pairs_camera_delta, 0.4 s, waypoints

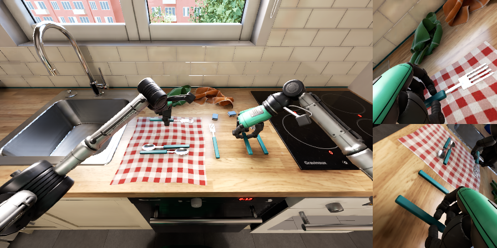R 221 55 541, 3 72 69, -100 2 2, 4, tips 18 33 107, 18 58 107, 7 45 62, -10 43 56, -22 42 51. L -76 -11 583, 0 73 68, 0 68 -73, 3, tips 18 -34 106, 19 -58 108, 7 -45 62, -10 -43 56, -22 -42 51. Base. Head 0 39. Camera 590, 0 -73 -69

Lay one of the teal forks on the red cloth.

R: position x=+0 y=+0 z=+0 grip=-4 thumb thumb_x=+0 thumb_y=+6 thumb_z=-2 index index_x=+1 index_y=-9 index_z=-6 middle middle_x=+0 middle_y=-1 middle_z=+1 ring ring_x=+0 ring_y=+0 ring_z=+0 little little_x=+1 little_y=-1 little_z=+1 | L: position x=-17 y=+72 z=-73 rotation rx=-0.5 ry=+0.0 rz=+0.1 grip=-2 thumb thumb_x=+0 thumb_y=-7 thumb_z=-3 index index_x=+1 index_y=+8 index_z=-4 middle middle_x=+0 middle_y=+0 middle_z=+0 ring ring_x=+0 ring_y=+0 ring_z=+0 little little_x=+0 little_y=+0 little_z=+0 | head pan=+0.1 tilt=+0.1
